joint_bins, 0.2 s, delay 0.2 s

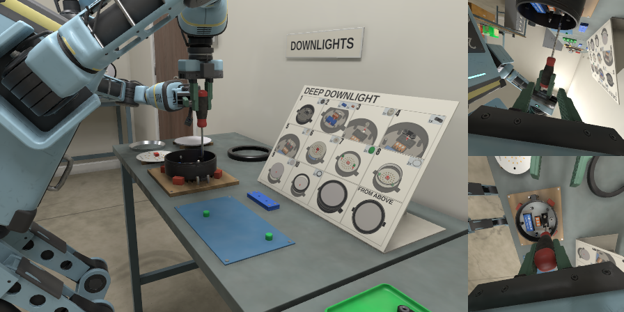R joints 158 24 -111 111 -58 76 156, 426 -74 211, 0 0 -100, 98 18 0, 29. L joints 94 48 -71 107 -20 47 -85, 446 41 205, -22 -97 0, 97 -22 0, 46. Torso joints 363. Base. Camera 142 -955 335, 38 88 -28, 92 -39 1

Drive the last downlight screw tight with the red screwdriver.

113 131 145 128 118 140 48 1 127 128 128 128 128 128 127 107 129 128 128 128
